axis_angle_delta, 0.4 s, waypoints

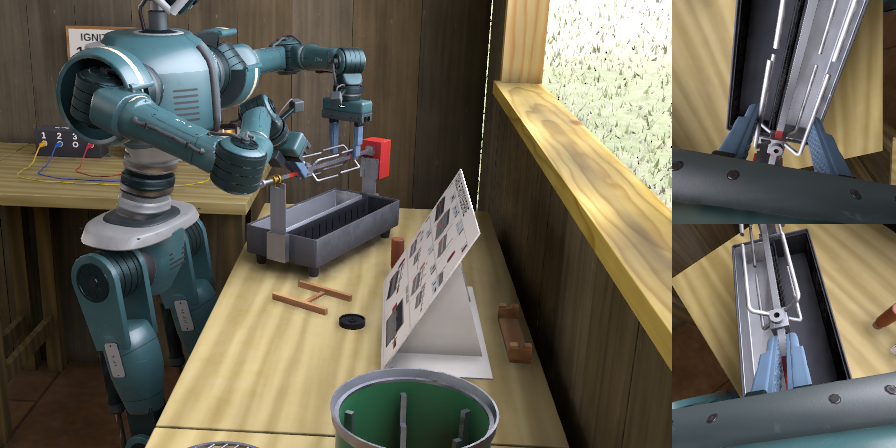R 270 168 216, 14 67 -73, 99 -16 5, 7. L 301 357 228, -1 -4 -100, -99 17 0, 51. Base. Camera 1052 -1533 705, -36 88 -31, 92 38 2

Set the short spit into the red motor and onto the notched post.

right position: 0.1 1.3 -0.6; rotation: 0.98 -0.05 -0.17 1.9; gripper: 0.0
left position: 0.1 1.3 -0.2; rotation: 0.93 0.31 0.22 0.7; gripper: 4.1
base: 0.0 0.0 0.0
